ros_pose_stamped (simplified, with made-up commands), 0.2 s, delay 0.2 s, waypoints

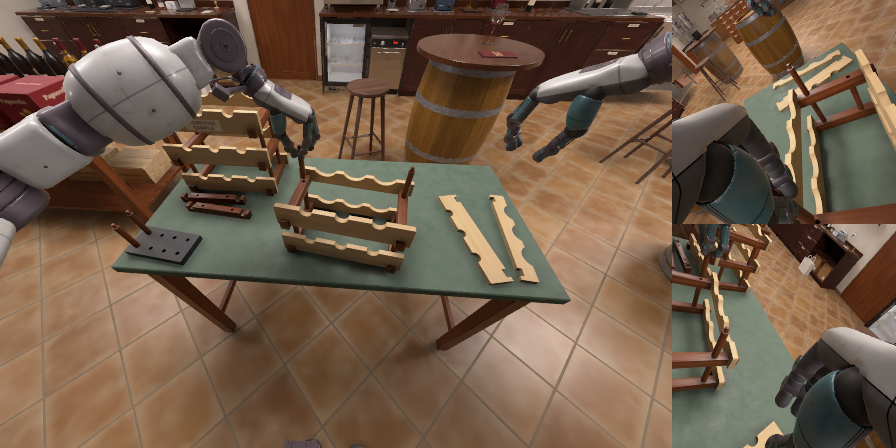R 667 -355 335, 0 0 -100, 77 64 0, 31, tips 21 32 153, 29 83 154, 5 84 155. L 739 150 253, 3 -2 -100, -20 98 -3, 1, tips 21 -46 153, 29 -63 154, 5 -72 154. Base. Head 5 50. Camera 211 7 593, 64 5 -77, 8 -100 0
right_pose: {position: {x: 0.6672, y: -0.3547, z: 0.3352}, orientation: {x: 0.423, y: 0.906, z: 0.001, w: 0.001}}
right_gripper: {position: 0.0312}
right_thumb: {thumb_x: 0.0213, thumb_y: 0.0320, thumb_z: 0.1530}
right_index: {index_x: 0.0293, index_y: 0.0834, index_z: 0.1543}
right_middle: {middle_x: 0.0053, middle_y: 0.0838, middle_z: 0.1547}
left_pose: {position: {x: 0.7389, y: 0.1505, z: 0.2531}, orientation: {x: -0.100, y: 0.995, z: -0.013, w: 0.015}}
left_gripper: {position: 0.0013}
left_thumb: {thumb_x: 0.0213, thumb_y: -0.0459, thumb_z: 0.1526}
left_index: {index_x: 0.0294, index_y: -0.0635, index_z: 0.1539}
left_middle: {middle_x: 0.0048, middle_y: -0.0717, middle_z: 0.1542}
base: {forward: 0.0000, left: 0.0000, turn_left: 0.000}
head: {pan: 0.084, tilt: 0.874}

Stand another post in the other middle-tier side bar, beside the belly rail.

right_pose: {position: {x: 0.6673, y: -0.3558, z: 0.3343}, orientation: {x: 0.423, y: 0.906, z: 0.001, w: 0.000}}
right_gripper: {position: 0.0321}
right_thumb: {thumb_x: 0.0216, thumb_y: 0.0315, thumb_z: 0.1531}
right_middle: {middle_x: 0.0053, middle_y: 0.0839, middle_z: 0.1547}
left_pose: {position: {x: 0.7369, y: 0.1503, z: 0.2491}, orientation: {x: -0.105, y: 0.994, z: -0.014, w: 0.017}}
left_gripper: {position: 0.0000}
left_thumb: {thumb_x: 0.0197, thumb_y: -0.0579, thumb_z: 0.1486}
left_index: {index_x: 0.0298, index_y: -0.0594, index_z: 0.1523}
left_middle: {middle_x: 0.0060, middle_y: -0.0622, middle_z: 0.1497}
base: {forward: 0.0000, left: -0.0002, turn_left: 0.000}
head: {pan: 0.069, tilt: 0.864}
